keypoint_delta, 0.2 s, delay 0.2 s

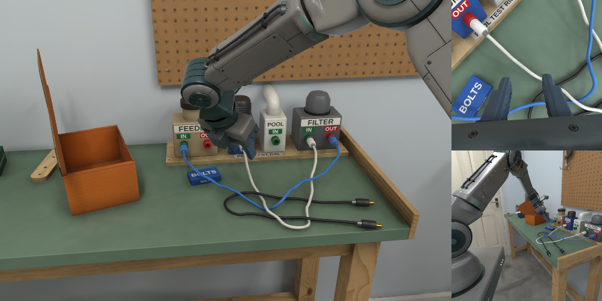R 32 399 770, 33 83 46, 79 2 -61, 36. Camera 1333, 0 46 89, 100 1 0

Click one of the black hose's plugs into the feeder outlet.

R553498476540502480514502455
